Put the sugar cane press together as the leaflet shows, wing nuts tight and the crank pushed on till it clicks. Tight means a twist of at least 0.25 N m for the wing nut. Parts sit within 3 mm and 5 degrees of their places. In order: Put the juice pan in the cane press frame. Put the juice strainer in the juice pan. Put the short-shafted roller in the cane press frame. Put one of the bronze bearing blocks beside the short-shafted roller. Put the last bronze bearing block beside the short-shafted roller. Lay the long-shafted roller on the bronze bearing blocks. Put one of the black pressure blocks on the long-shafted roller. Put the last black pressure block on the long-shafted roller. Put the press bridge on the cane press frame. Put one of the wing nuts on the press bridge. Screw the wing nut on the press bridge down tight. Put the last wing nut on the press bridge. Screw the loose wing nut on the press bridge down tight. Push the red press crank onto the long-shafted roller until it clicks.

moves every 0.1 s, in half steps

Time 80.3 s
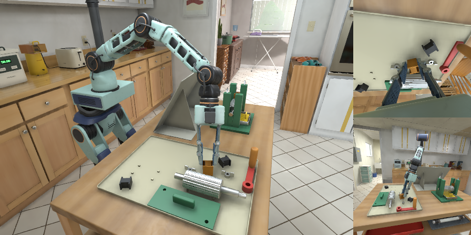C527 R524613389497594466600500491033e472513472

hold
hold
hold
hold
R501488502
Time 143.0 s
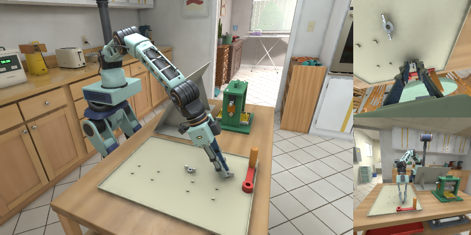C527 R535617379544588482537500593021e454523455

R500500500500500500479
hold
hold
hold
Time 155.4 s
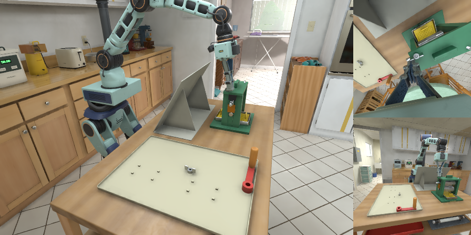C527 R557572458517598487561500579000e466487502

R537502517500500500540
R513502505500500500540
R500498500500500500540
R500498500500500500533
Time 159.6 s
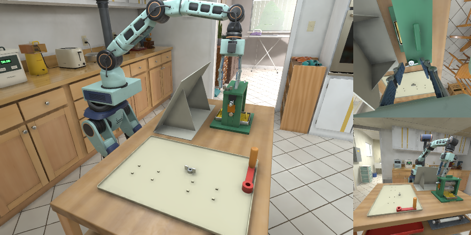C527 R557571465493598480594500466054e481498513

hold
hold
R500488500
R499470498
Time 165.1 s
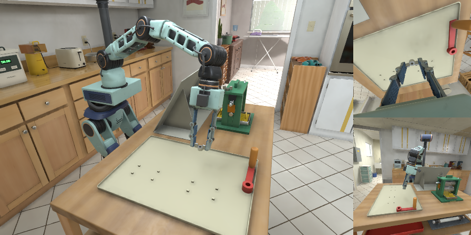C527 R518599392488597478589501454041e473514476

R581444572509454501500
R581446579508448499500
R579448584507448497500
R578450587506448498500
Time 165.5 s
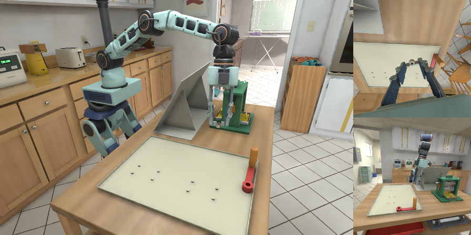C527 R538585411497598481600502493041e475509483

R577454589506446498500
R573456591504446498500
R570456594503448497500
R569456597501448497500
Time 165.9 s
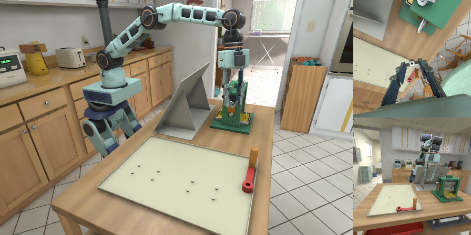C527 R552576429505598483596500528041e477504491

R566460600500446496500
R562462602498446496500
R559464603498448496500
R558468606498448494500
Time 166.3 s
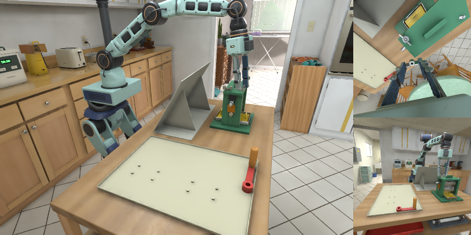C527 R568566454515598486573499568041e478500500

R553472610496450495500
R550476613496456495500
R544486609496468495500
R536500596497478497500
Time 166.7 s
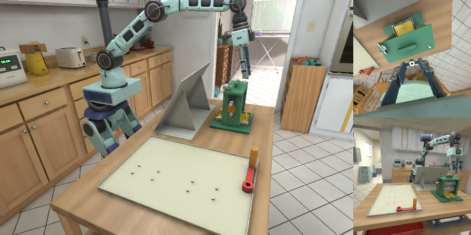C527 R579561478522597488548500588041e479497509

R522514569499488498500
R510526539
R504522516
R502512504
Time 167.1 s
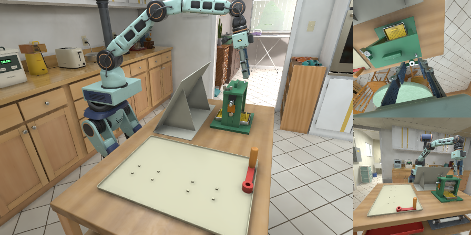C527 R583565488523597489543500590041e480497514

hold
hold
hold
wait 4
R501500502
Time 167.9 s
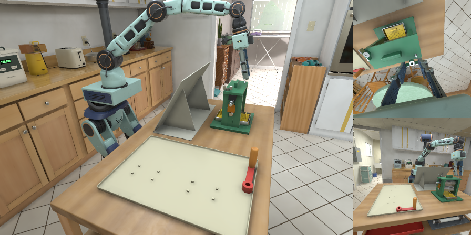C527 R583566489523597489543500590041e480497513

R500500506
R499502509
R500502511
R500502511
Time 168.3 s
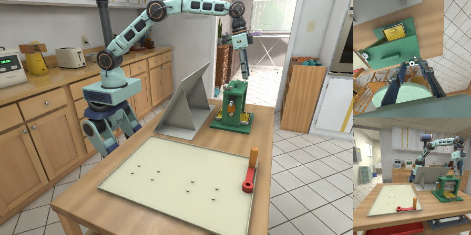C527 R583566490523597489543500590041e480496514

R500502511
R502504510
R502504510
R501506508
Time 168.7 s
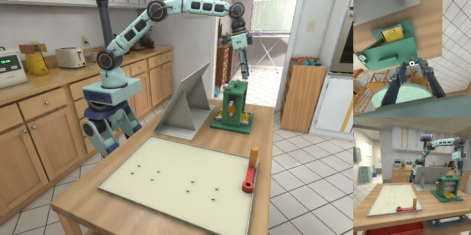C527 R583567493523597489543500590041e480496515

R500508504
R499510503
R498510501
R500510500
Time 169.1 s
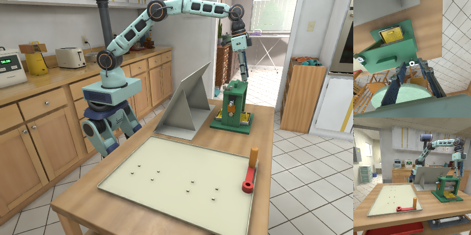C527 R583569493523597489543500590041e480496516

R500510500
R500508500
hold
hold
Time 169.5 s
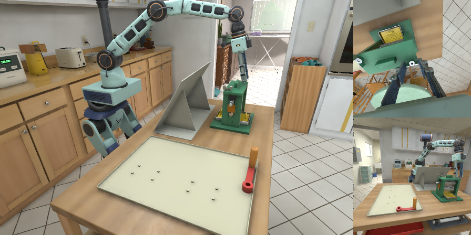C527 R583570493523597489543500590041e480496516

R500502500500500500513
R501500497
R514502492
R528502488500500500483
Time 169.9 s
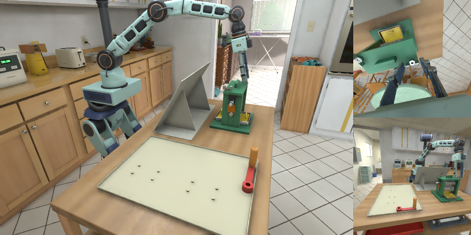C527 R584570492524597489543500590054e482498515

R531506487
R528504488
R517502493
hold
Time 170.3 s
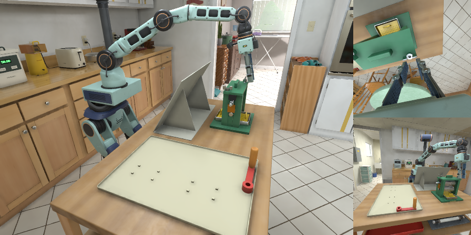C527 R590571490523597489543500590030e487507514

R500500500499500498500
R500498500499500498470
hold
R500500500
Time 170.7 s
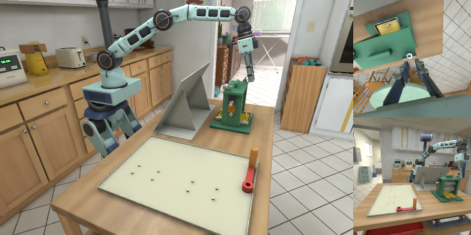C527 R590571490524596489543500590016e487506514

hold
hold
hold
hold
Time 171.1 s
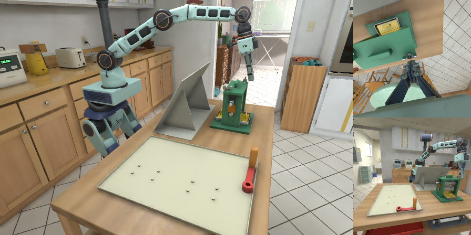C527 R590571490524596489543500590000e487506514

hold
R493500488500498500500
R482500477500496500500
R463498479502494499500
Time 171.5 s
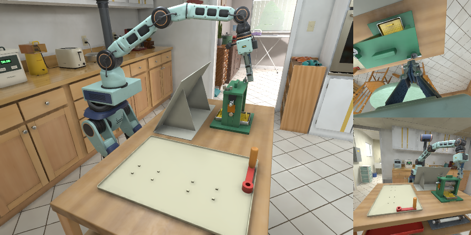C527 R587571487524596489541500591000e485504513

R447500492502492499500e448432485
R445498514500492500500
R452502535500492500500
R481500552500492500500
